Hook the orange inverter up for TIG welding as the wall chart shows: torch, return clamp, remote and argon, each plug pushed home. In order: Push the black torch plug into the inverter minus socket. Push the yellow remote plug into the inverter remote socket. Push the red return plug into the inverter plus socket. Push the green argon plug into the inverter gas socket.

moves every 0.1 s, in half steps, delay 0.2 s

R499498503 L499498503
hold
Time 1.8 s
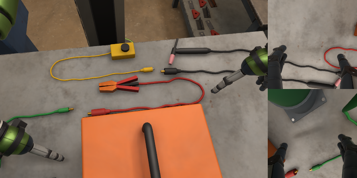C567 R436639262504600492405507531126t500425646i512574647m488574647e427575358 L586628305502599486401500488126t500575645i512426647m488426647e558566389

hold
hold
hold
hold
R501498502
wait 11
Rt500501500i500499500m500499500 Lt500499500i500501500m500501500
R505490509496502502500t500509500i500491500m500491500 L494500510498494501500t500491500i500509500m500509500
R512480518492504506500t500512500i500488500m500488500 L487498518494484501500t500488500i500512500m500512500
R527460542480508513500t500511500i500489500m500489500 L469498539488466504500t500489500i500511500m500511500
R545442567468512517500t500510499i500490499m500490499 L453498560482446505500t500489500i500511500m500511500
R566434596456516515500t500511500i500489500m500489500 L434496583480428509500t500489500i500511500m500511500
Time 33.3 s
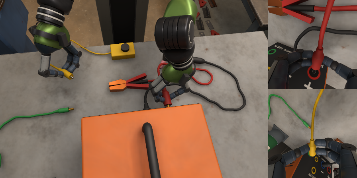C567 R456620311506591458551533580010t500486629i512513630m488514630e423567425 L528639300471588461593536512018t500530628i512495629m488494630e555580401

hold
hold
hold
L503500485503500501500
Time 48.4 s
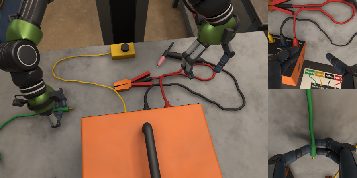C567 R447650293515599494481509598007t500489626i512513630m488514630e446579398 L553611311499591458597510520070t500544645i512457645m488457645e558579412

R553438510427516491500
R548456513438526490500
R542472511450532491500
R540482510459536488500
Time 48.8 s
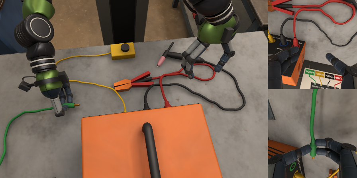C567 R456639293516588456487546588007t500489626i512513630m488514630e445574416 L553611312499591458597510520070t500544645i512457645m488457645e558579412

R543484509467540481500t500513493i500484490m500485491
R544488510481546469500
R543492509493552458500
R541498505509558450500
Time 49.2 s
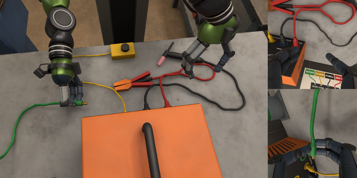C567 R462636294513576436509563577007t500489627i512513630m488513630e433572419 L553611311499591458597510520070t500544645i512457645m488457645e558579412

R541502501521562446500
R545504499533568444500
R546504498543572445500
R549506499551574447500
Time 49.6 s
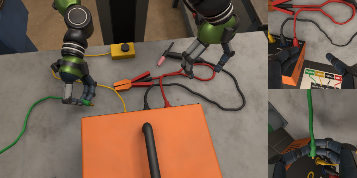C567 R469636294514576437552549570007t500489627i512513630m488513630e427574411 L553611311499591458597510520070t500544645i512457645m488457645e558579412

R549506499560574452500
R548508497564574454500
R546508493569570459500
R540510490566562462500
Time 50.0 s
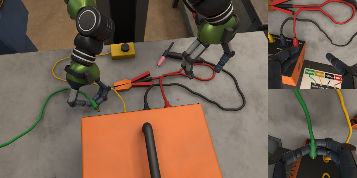C567 R476638294515589456586510550007t500489627i512513630m488513630e434578397 L553611311499591458597510520070t500544645i512457645m488457645e558579412

R532508487560550468500
R521506489546536475500
R512502493530524484500t500513493i500484489m500485490
hold
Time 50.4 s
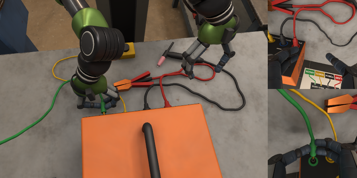C567 R483640293523596482596481520007t500489627i512513630m488513630e445580382 L553611311499591458597510520070t500544645i512457645m488457645e558579412

R501498502507506496500
hold
hold
R500498500
